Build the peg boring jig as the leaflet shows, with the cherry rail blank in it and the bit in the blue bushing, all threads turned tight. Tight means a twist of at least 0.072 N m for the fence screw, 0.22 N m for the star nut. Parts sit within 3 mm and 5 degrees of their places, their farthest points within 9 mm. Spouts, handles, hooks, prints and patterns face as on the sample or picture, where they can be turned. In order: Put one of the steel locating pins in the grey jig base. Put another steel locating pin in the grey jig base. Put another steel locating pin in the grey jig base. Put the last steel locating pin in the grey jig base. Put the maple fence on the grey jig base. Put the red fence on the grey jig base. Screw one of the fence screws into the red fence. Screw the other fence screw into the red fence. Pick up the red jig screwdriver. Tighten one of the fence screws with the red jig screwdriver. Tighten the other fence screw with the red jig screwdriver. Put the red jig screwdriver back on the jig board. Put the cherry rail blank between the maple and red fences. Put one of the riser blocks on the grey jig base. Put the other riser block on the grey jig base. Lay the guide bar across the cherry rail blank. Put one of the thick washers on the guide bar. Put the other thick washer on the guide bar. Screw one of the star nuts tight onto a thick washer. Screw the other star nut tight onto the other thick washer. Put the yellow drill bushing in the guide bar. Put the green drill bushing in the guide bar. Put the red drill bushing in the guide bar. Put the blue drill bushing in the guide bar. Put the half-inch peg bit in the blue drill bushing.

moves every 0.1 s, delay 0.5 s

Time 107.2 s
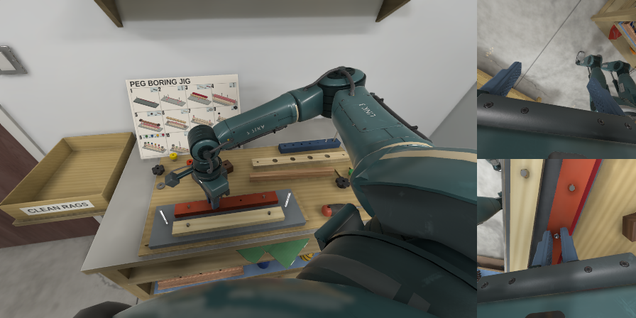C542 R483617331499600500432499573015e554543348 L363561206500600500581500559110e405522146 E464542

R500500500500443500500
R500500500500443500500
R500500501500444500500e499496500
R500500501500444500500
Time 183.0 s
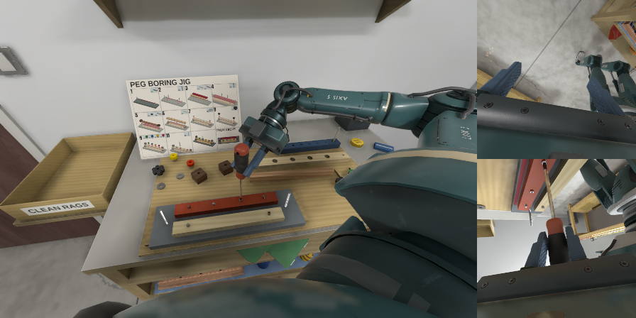C542 R502585333443561445571503430030e597547328 L363562206500600500581500559110e405522146 E464542

R500502500500507499500
R500502500500507499500
R500501501500507500500
R500500500500499500500
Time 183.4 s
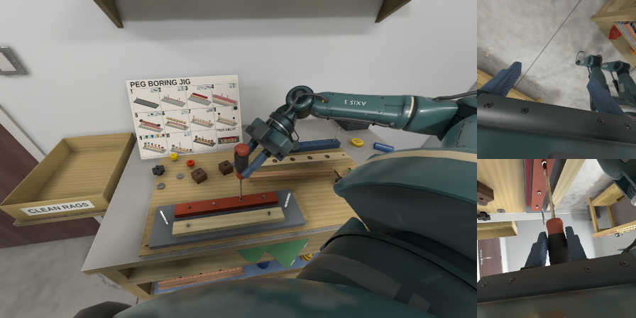C542 R502585334433561458555503416030e604545322 L363562206500600500581500559110e405522146 E464542

hold
hold
hold
hold
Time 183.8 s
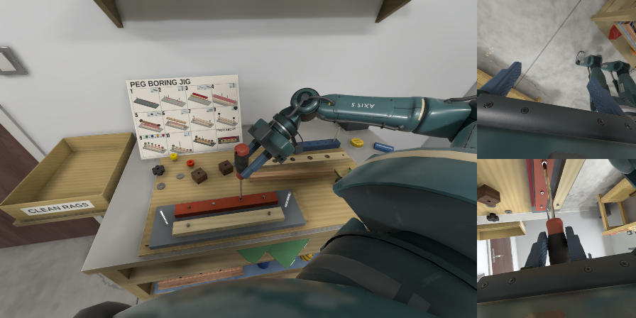C542 R502585334429561464547503412030e606545319 L363562206500600500581500559110e405522146 E464542

R499493500
R498487500500498500500
R493487498500488500500
R489492496500478500500
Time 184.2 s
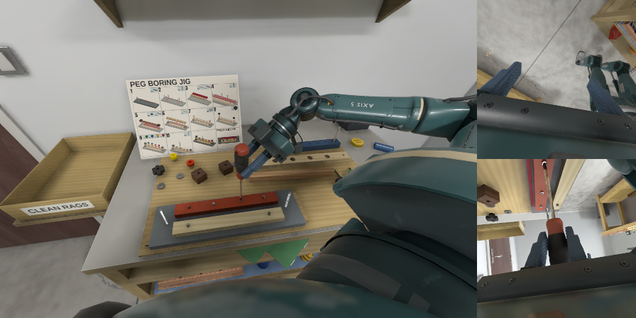C542 R502585334430561463549503413030e606545319 L363562206500600500581500559110e405522146 E464542

R485497495500472500500
R484499495500469500500
R484501495500468500500
R484501495500469500500
